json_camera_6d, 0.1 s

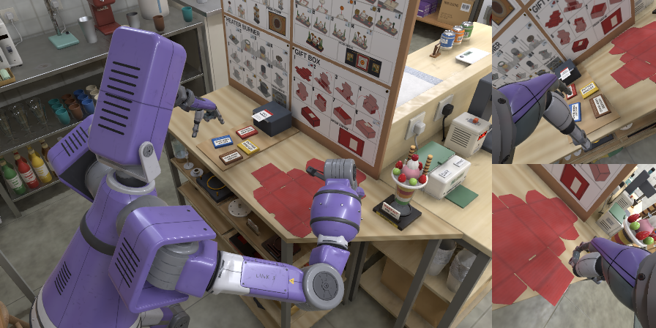R 280 146 1131, -6 86 51, 68 -34 65, 0, tips 33 78 95, 29 110 121, 5 40 64, -10 38 59. L -133 -129 1367, 6 75 66, -80 43 -42, 72, tips 15 12 123, 15 -106 124, 6 -44 75, -10 -40 67. Base. Camera 1800, -6 -75 -66
{"right": {"position": [0.280, 0.146, 1.131], "rotation": [-0.732, -0.389, 0.559, 0.678, -0.340, 0.652], "gripper": 0.000, "thumb": [0.033, 0.078, 0.095], "index": [0.029, 0.110, 0.121], "middle": [0.005, 0.040, 0.064], "ring": [-0.010, 0.038, 0.059]}, "left": {"position": [-0.133, -0.129, 1.367], "rotation": [0.603, 0.497, -0.623, -0.795, 0.433, -0.424], "gripper": 0.072, "thumb": [0.015, 0.012, 0.123], "index": [0.015, -0.106, 0.124], "middle": [0.006, -0.044, 0.075], "ring": [-0.010, -0.040, 0.067]}, "base": [0.000, 0.000, 0.000]}

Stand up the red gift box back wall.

{"right": {"position": [0.275, 0.149, 1.131], "rotation": [-0.711, -0.432, 0.555, 0.692, -0.291, 0.660], "gripper": 0.000, "thumb": [0.033, 0.078, 0.095], "index": [0.029, 0.110, 0.121], "middle": [0.005, 0.039, 0.065], "ring": [-0.010, 0.038, 0.059]}, "left": {"position": [-0.133, -0.129, 1.367], "rotation": [0.604, 0.497, -0.624, -0.795, 0.433, -0.424], "gripper": 0.071, "thumb": [0.015, 0.012, 0.123], "index": [0.016, -0.106, 0.124], "middle": [0.006, -0.043, 0.075], "ring": [-0.010, -0.040, 0.066]}, "base": [0.000, 0.000, 0.000]}
